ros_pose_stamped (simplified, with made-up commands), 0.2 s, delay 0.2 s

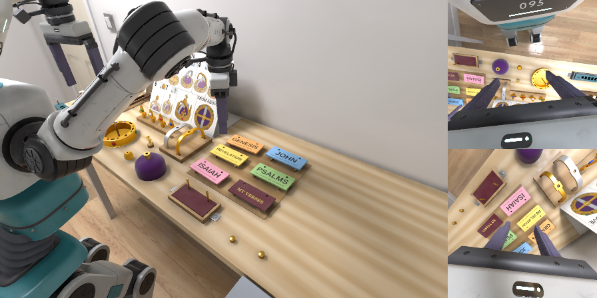R 427 -411 169, 0 0 -100, 92 40 0, 66. L 303 -40 297, 0 0 -100, 0 100 0, 128. Base. Camera -169 -718 580, 71 37 -60, 42 -90 -6
right_pose: {position: {x: 0.4269, y: -0.4114, z: 0.1695}, orientation: {x: -0.548, y: -0.836, z: 0.001, w: 0.001}}
right_gripper: {position: 0.0661}
left_pose: {position: {x: 0.3026, y: -0.0404, z: 0.2970}, orientation: {x: -0.001, y: 1.000, z: -0.001, w: 0.001}}
left_gripper: {position: 0.1280}
base: {forward: 0.0000, left: 0.0000, turn_left: 0.000}

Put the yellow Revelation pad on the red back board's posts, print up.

right_pose: {position: {x: 0.4602, y: -0.4045, z: 0.1035}, orientation: {x: -0.727, y: -0.686, z: -0.003, w: -0.003}}
left_pose: {position: {x: 0.3027, y: -0.0405, z: 0.2967}, orientation: {x: -0.001, y: 1.000, z: -0.001, w: 0.000}}
base: {forward: -0.0002, left: 0.0000, turn_left: 0.000}
